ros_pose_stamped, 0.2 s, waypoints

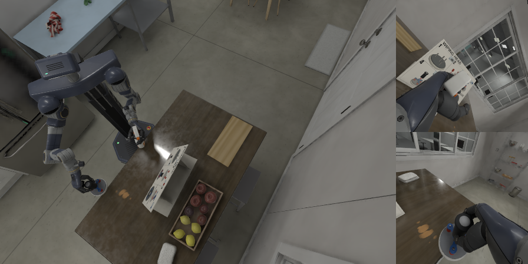R 570 -210 171, 24 30 -92, 79 -62 1, 27, tips 16 26 124, 25 67 125, 4 68 125, -10 43 56, -22 42 50. L 470 132 256, 75 -66 7, -66 -75 3, 36, tips 14 -25 123, 21 -78 126, 4 -74 126, -9 -26 72, -18 -27 76. Base. Camera 1082 336 1425, -37 13 -92, 46 89 -6
right_pose: {position: {x: 0.5697, y: -0.2096, z: 0.1714}, orientation: {x: -0.882, y: -0.429, z: -0.178, w: 0.083}}
right_gripper: {position: 0.0268}
right_thumb: {thumb_x: 0.0164, thumb_y: 0.0256, thumb_z: 0.1242}
right_index: {index_x: 0.0254, index_y: 0.0672, index_z: 0.1249}
right_middle: {middle_x: 0.0039, middle_y: 0.0676, middle_z: 0.1255}
right_ring: {ring_x: -0.0100, ring_y: 0.0428, ring_z: 0.0557}
right_little: {little_x: -0.0220, little_y: 0.0418, little_z: 0.0504}
left_pose: {position: {x: 0.4698, y: 0.1324, z: 0.2561}, orientation: {x: 0.643, y: -0.230, z: 0.680, w: 0.266}}
left_gripper: {position: 0.0363}
left_thumb: {thumb_x: 0.0136, thumb_y: -0.0249, thumb_z: 0.1235}
left_index: {index_x: 0.0208, index_y: -0.0784, index_z: 0.1258}
left_middle: {middle_x: 0.0040, middle_y: -0.0739, middle_z: 0.1255}
left_ring: {ring_x: -0.0089, ring_y: -0.0264, ring_z: 0.0715}
left_little: {little_x: -0.0180, little_y: -0.0266, little_z: 0.0757}
base: {forward: 0.0000, left: 0.0000, turn_left: 0.000}

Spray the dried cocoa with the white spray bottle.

right_pose: {position: {x: 0.5694, y: -0.2106, z: 0.1722}, orientation: {x: -0.881, y: -0.429, z: -0.178, w: 0.083}}
right_gripper: {position: 0.0126}
right_thumb: {thumb_x: 0.0205, thumb_y: 0.0658, thumb_z: 0.1054}
right_index: {index_x: 0.0220, index_y: 0.0483, index_z: 0.1179}
right_middle: {middle_x: 0.0054, middle_y: 0.0484, middle_z: 0.1174}
right_ring: {ring_x: -0.0101, ring_y: 0.0431, ring_z: 0.0556}
right_little: {little_x: -0.0216, little_y: 0.0418, little_z: 0.0503}
left_pose: {position: {x: 0.4495, y: 0.0964, z: 0.2400}, orientation: {x: 0.681, y: -0.169, z: 0.626, w: 0.341}}
left_gripper: {position: 0.0361}
left_thumb: {thumb_x: 0.0146, thumb_y: -0.0248, thumb_z: 0.1236}
left_index: {index_x: 0.0208, index_y: -0.0782, index_z: 0.1258}
left_middle: {middle_x: 0.0040, middle_y: -0.0743, middle_z: 0.1256}
left_ring: {ring_x: -0.0096, ring_y: -0.0266, ring_z: 0.0696}
left_little: {little_x: -0.0156, little_y: -0.0266, little_z: 0.0754}
base: {forward: 0.0004, left: -0.0005, turn_left: 0.000}
